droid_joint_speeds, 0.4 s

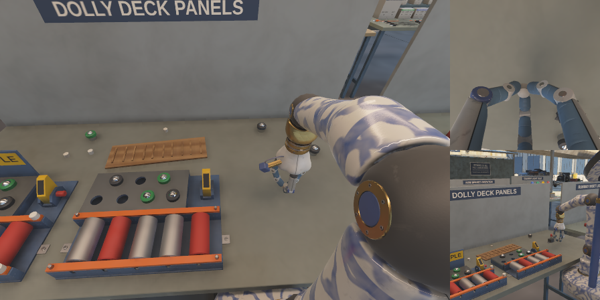R joints 12 -1 4 118 -1 64 1, 390 -50 922, -1 -2 -100, 99 -16 -1, 12, tips 0 -16 146, 11 6 146, -12 7 147. Torso joints 389. Base. Camera 22 147 1418, 73 -3 -69, -5 -100 0

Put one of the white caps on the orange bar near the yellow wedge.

[-0.38, -0.23, 0.45, 0.09, 0.09, 0.12, 1.06, 1.00, 0.000, 0.000, 0.000, 0.000, 0.000, 0.000, 0.000, -0.002, -0.001, 0.000, 0.000, 0.000, 0.000]
